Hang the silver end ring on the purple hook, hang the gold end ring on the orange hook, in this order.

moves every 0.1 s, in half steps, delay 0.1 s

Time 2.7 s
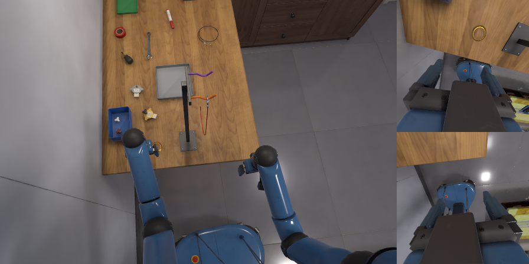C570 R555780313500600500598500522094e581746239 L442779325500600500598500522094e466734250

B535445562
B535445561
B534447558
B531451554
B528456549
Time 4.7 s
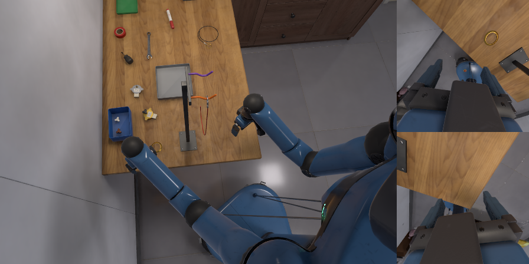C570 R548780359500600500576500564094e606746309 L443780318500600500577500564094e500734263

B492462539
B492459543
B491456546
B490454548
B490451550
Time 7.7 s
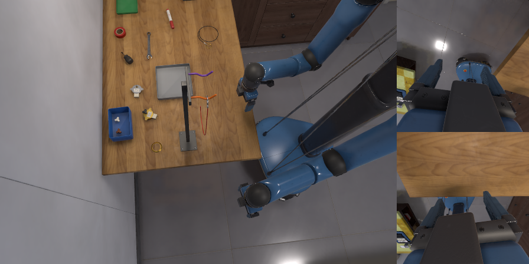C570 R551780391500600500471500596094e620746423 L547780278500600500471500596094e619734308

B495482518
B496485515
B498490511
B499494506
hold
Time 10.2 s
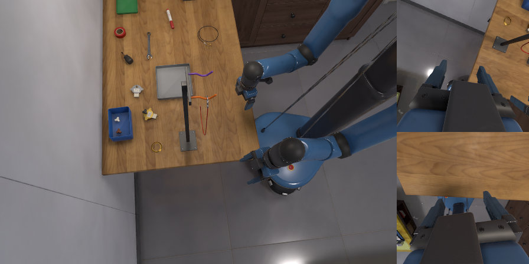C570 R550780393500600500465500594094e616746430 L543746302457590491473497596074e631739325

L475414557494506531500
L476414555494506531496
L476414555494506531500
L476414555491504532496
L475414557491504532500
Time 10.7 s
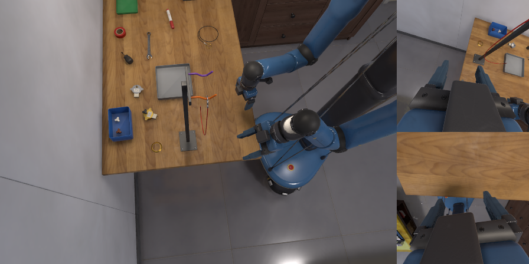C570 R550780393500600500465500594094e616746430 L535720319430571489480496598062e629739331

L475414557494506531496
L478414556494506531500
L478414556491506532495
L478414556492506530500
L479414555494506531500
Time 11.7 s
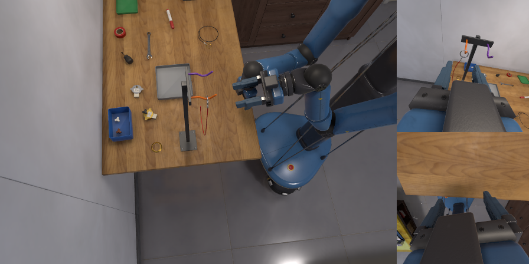C570 R550780393500600500465500594094e617746430 L525680346404527490489500599050e619733344

hold
hold
hold
L494504499
L483508497502500501497
L466512495
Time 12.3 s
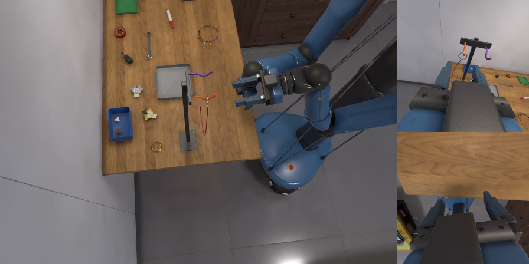C570 R550780393500600500465500594094e617746430 L524679346404526490490500599050e619733344

L451516493500498500500
L442518493
L442518493
L448516494
L456510496501500503500
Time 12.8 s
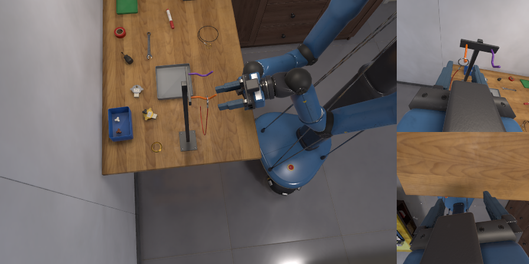C570 R550780393500600500465500594094e617746430 L511684344404526489489500599047e615731343

L468506496
L479506497500500500500
hold
hold
L500498500500500500460
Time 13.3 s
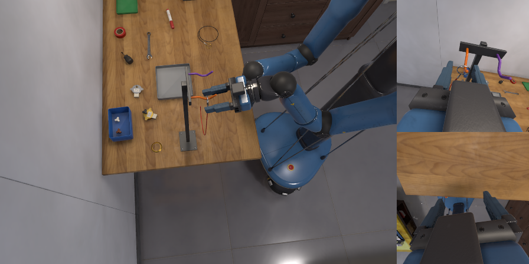C570 R550780393500600500465500594094e617746430 L502686343404526489489500599047e613729342

L500498500500500500460
L500500500500500500460
hold
L502500501500500500467
hold
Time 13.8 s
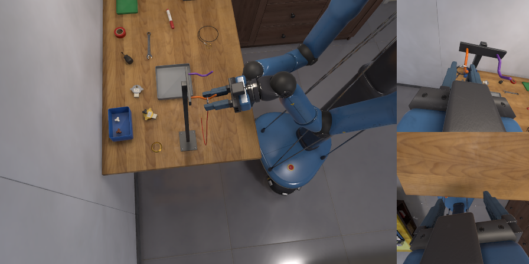C570 R550780393500600500465500594094e617746430 L502686343404526489489500599029e613729342

hold
hold
hold
hold
hold
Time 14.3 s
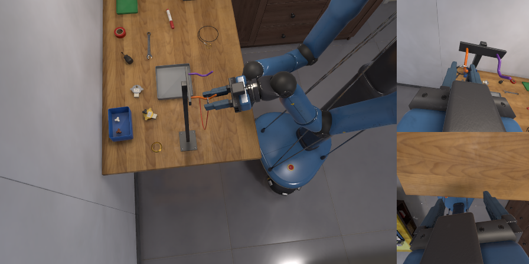C570 R550780393500600500465500594094e617746430 L502686344404526489489500599029e613729342

hold
hold
hold
hold
hold
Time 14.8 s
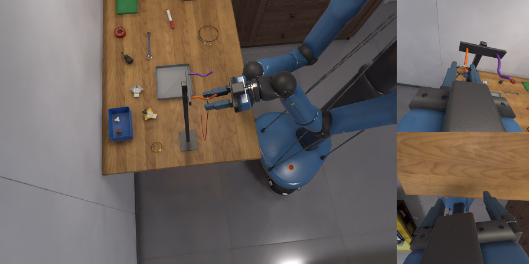C570 R550780393500600500465500594094e617746430 L502686344404526489489500599029e613729342

hold
hold
hold
hold
hold
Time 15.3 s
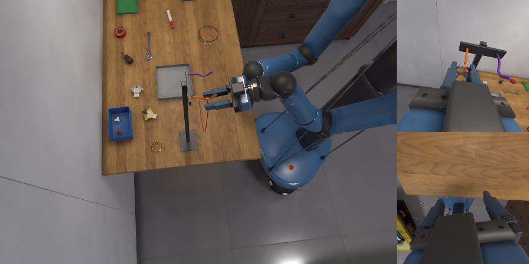C570 R550780393500600500465500594094e617746430 L502686344404526489489500599029e613729342

hold
hold
hold
hold
hold
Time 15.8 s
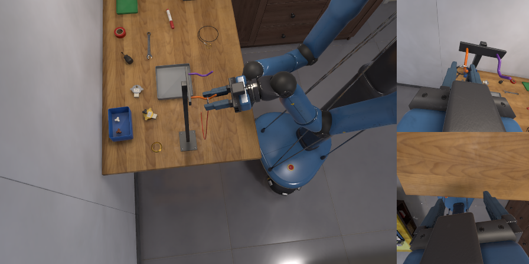C570 R550780393500600500465500594094e617746430 L502686344404526489489500599029e613729342

hold
hold
hold
hold
hold
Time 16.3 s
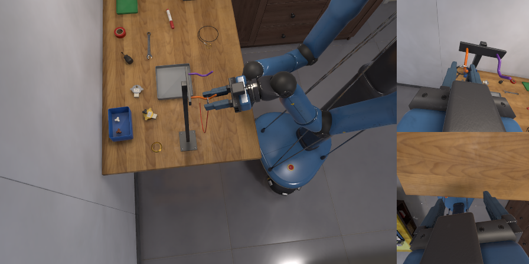C570 R550780393500600500465500594094e617746430 L502686344404526489489500599029e613729342

hold
hold
hold
hold
hold
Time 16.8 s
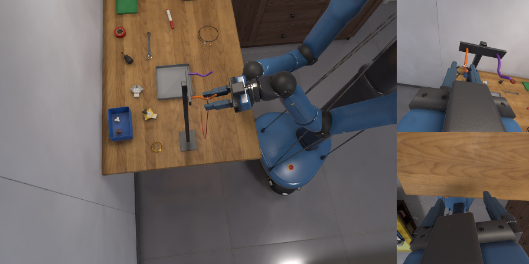C570 R550780393500600500465500594094e617746430 L502686344404526489489500599029e613729342

hold
hold
hold
hold
hold
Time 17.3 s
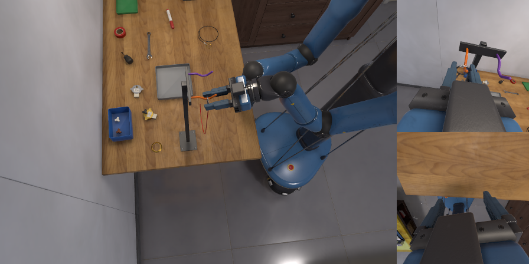C570 R550780393500600500465500594094e617746430 L502686344404526489489500599029e613729342

hold
hold
hold
hold
hold
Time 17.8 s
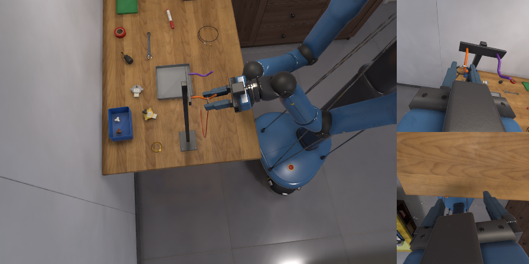C570 R550780393500600500465500594094e617746430 L502686344404526489489500599029e613729342

hold
hold
hold
hold
L506492501
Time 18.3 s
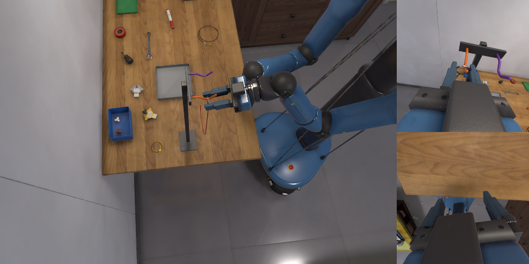C570 R550780393500600500465500594094e617746430 L502686344404526489489500599029e613729342

L512486502
L520478504
L528472507
L537468507
L544472508
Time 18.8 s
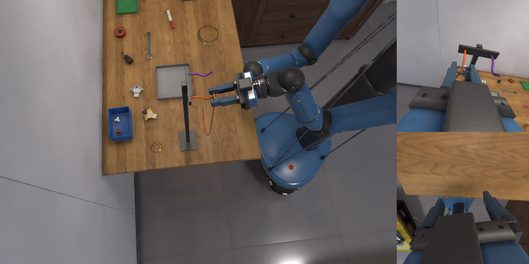C570 R550780393500600500465500594094e617746430 L507681344404526489489500599029e612729343

L543478517
L538484530
L519490552
L501496569
L493498570
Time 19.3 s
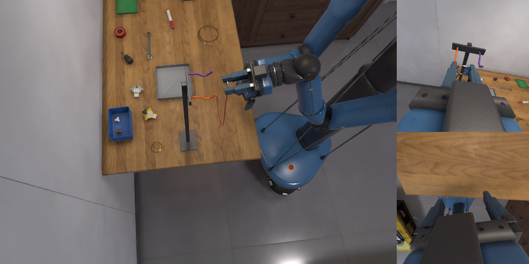C570 R550780393500600500465500594094e617746430 L516676354404526489489500599029e613729348

L493500558
L495498538
L499498522
L501500510
hold
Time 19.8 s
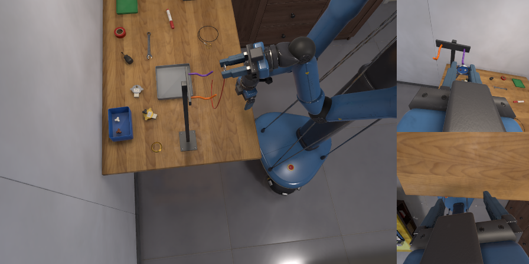C570 R550780393500600500465500594094e617746430 L515676366404526489489500599029e613727356

hold
hold
hold
hold
hold
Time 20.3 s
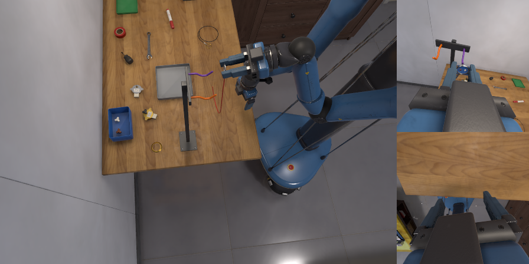C570 R550780393500600500465500594094e617746430 L515676366404526489489500599029e613727356

hold
L500498500
hold
hold
hold
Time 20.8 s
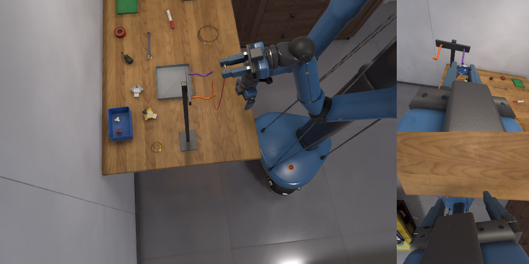C570 R550780393500600500465500594094e617746430 L515676366404526489489500599029e613727356

hold
hold
hold
hold
hold
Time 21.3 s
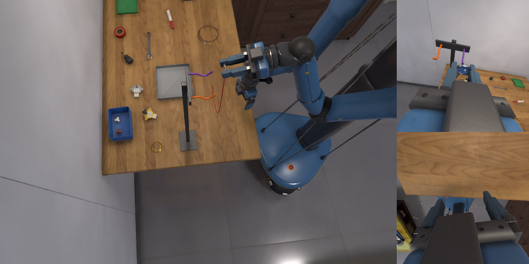C570 R550780393500600500465500594094e617746430 L515676366404526489489500599029e613727356

hold
hold
hold
hold
hold
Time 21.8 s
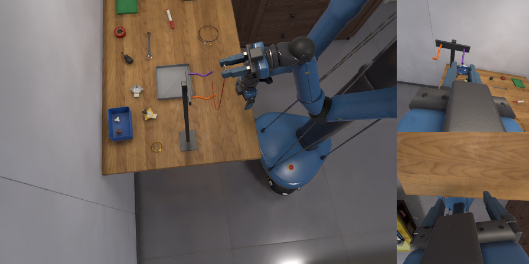C570 R550780393500600500465500594094e617746430 L515676366404526489489500599029e613727356

hold
hold
hold
hold
hold
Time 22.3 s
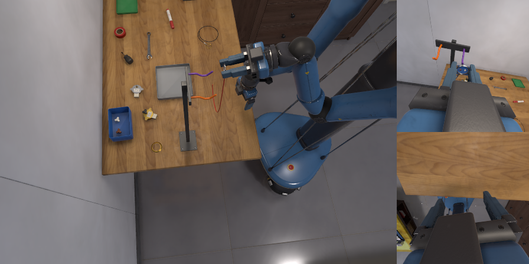C570 R550780393500600500465500594094e617746430 L515676366404526489489500599029e613727356

hold
L492502498
L481504497
L468510496
L461514497
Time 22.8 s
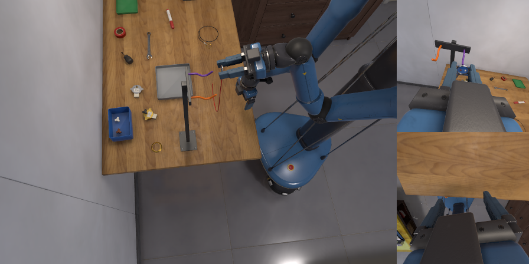C570 R550780393500600500465500594094e617746430 L513676365404526489489500599029e612727355

L463520496
L469522494
L475526495
L479526497
L483522497
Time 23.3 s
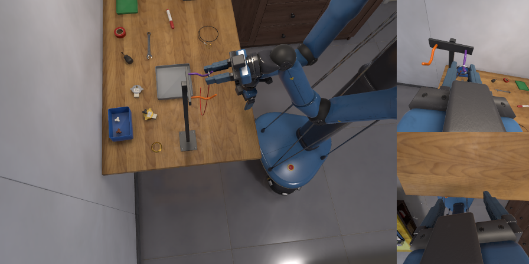C570 R550780393500600500465500594094e617746430 L503683364404526489489500599029e611726353

L488516498
L492508498
hold
hold
hold
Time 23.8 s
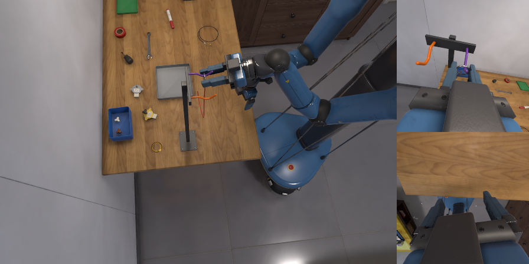C570 R550780393500600500465500594094e617746430 L500686363404526489489500599029e611727352

hold
hold
hold
hold
L502500501500500500520
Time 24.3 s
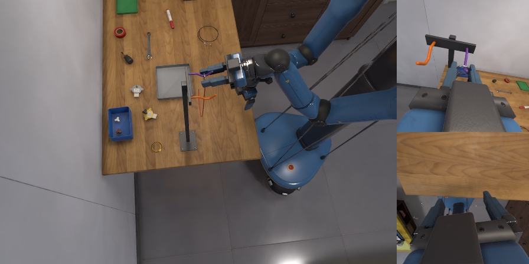C570 R550780393500600500465500594094e617746430 L500686363404526489489500599029e611727352

hold
hold
hold
hold
hold
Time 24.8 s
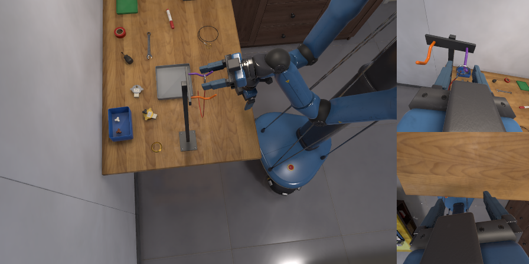C570 R550780393500600500465500594094e617746430 L500686364404526489489500599049e611727352

L504498500
L513498501
L530500503
L550500505
L562498507
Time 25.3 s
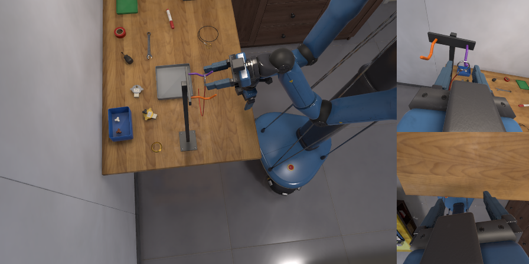C570 R550780393500600500465500594094e617746430 L505686364404526489489500599049e613728353

L567500507
L559500505
L541500504
L521498503
hold
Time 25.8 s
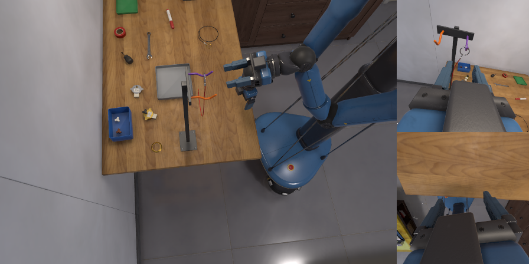C570 R550780393500600500465500594094e617746430 L520686366404525489489500599049e622733353

hold
hold
L502500501
hold
hold
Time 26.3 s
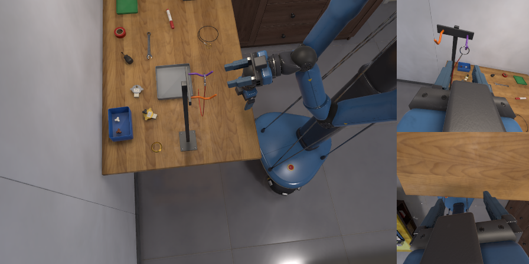C570 R550780393500600500465500594094e617746430 L520686366404526489489500599049e622734353

hold
L502500501
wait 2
R495500504500496500495 L499506493
R490500510500492500491 L498518483499498497500
R480502519500486500500 L494534469498494492500
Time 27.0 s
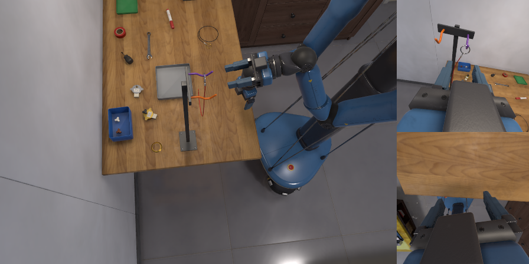C570 R549780394500600500463500593094e616746430 L520687365404526489488500599049e623734353

R471504527500478500486 L492550457495490488500
R461504538500472500500 L492564441494488485500
R456504546500468500492 L492576432495486484500
R454504550500464500500 L496580429495486481500
R456506551502464501496 L501580428495486481500
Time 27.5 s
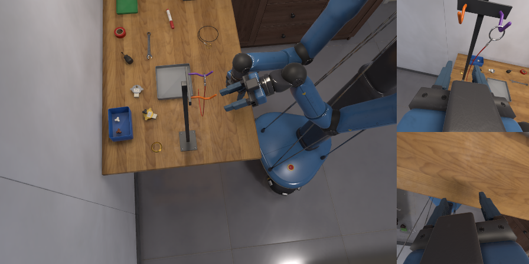C570 R541781402501600500444501583075e612745430 L518702352409536479480505598049e626737347

R458506555502464501500 L507580426496486482500
R461504558501464503495 L511580426496486482500
R463502559499464502500 L516580429496486482500
R463502562500464500495 L521580429496486482500
R466502566502464501500 L525578429496486482500
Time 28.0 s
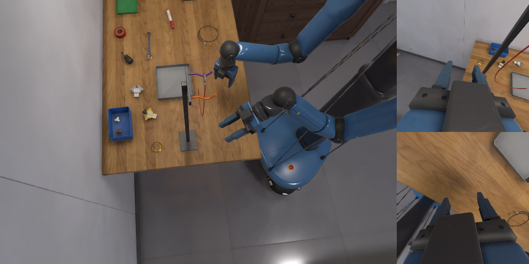C570 R528782419500600499417501556061e605744432 L521727330422551465468515594049e632740341

R469504568502464501495 L527578430497486480500
R473504570502464501500 L533578432499486481500
R475502571502464501496 L537578434499486481500
R476500572500464500500 L542576436499486481500
R481502572500464500495 L546574438499486481500
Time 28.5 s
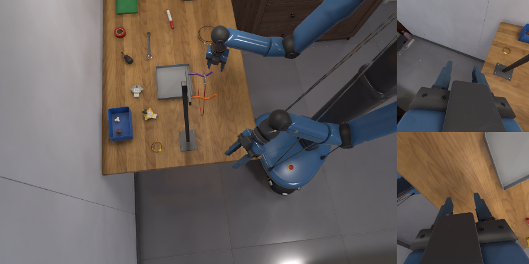C570 R521783436500600500404500527052e599742436 L529747312436562456460522589049e639743336

R483502575502464501500 L549574440501486482500
R487502577502464501495 L552572444500486484500
R490500579500464500500 L548562451502488485500
R495500579500464500500 L542550461501490487500
R497500580502464501500 L528534474500494491500
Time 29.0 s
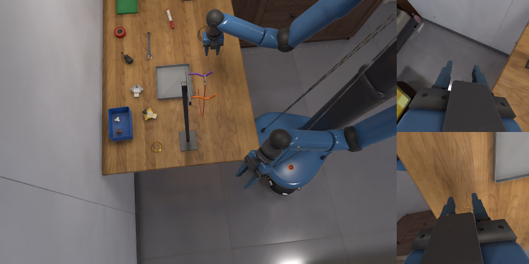C570 R516784458500600499400500492042e593740443 L542767296453572449453529584049e647745333

R498500581502464501500 L518520485500496496500
R499506584502464501500 L508508493
R500516582500466500500
R498532565500478500500 L500500500
R494542547502488501500
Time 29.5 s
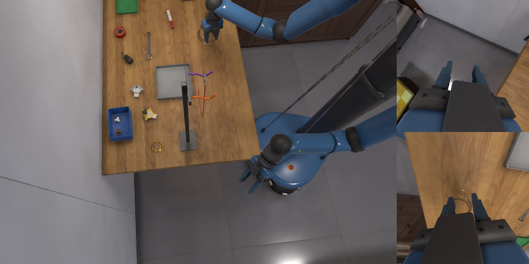C570 R516787482500600499409500457042e589737451 L546772292458574447452531582049e649745333

R494538527
R495524513
hold
R502502501
hold
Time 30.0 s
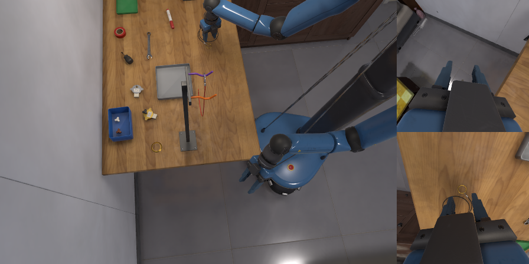C570 R514794488500600500411500454042e587735455 L546772292458574447452531582049e649745333

R500500500
hold
hold
L498498499
hold
L498500499
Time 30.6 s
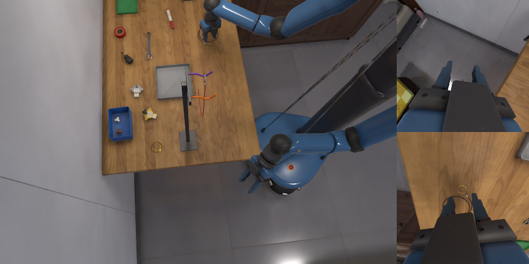C570 R514794488500600500411500455042e587735455 L546772292457574447452531582049e649745333

L500500500
hold
hold
R502510501
R502524501
R503542504500498500500
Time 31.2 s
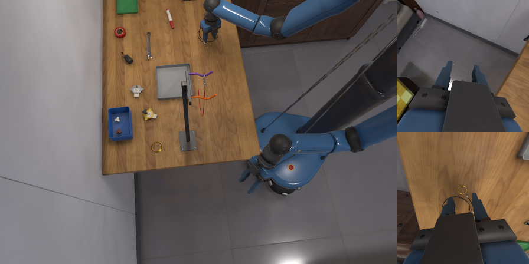C570 R515796488500600500411500455042e587735455 L546772292458574447452531582049e648745333

R503556504498496499500
R503558504
R501550503
R500536500
R501524498
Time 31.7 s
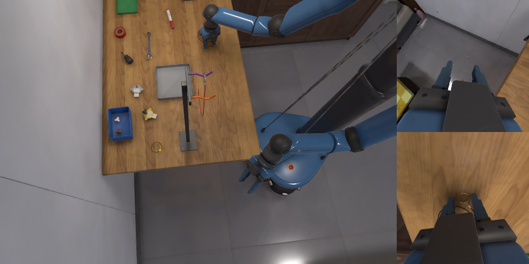C570 R515810489501600499412500453042e586734456 L546772292458574447452531582049e648745333

R501512498
hold
R500502500500500500460
R500502500500500500460
R500502500500500500460
hold
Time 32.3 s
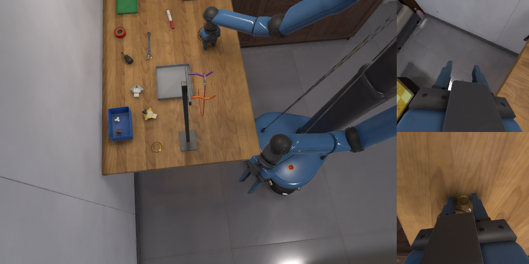C570 R515812489500600500412500453042e585733456 L546772292458574447452531582049e648745333

hold
R500502500500500500469
hold
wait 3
R500492500
R500478500
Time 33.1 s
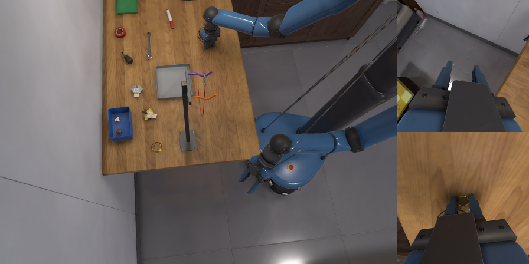C570 R515812489500600500412500453030e585733456 L546772292458574447452531582049e648745333

R500456500499500502500
R500438496498504503500
R496420491499514511500
R493408484497522517500
R492404482497526521500
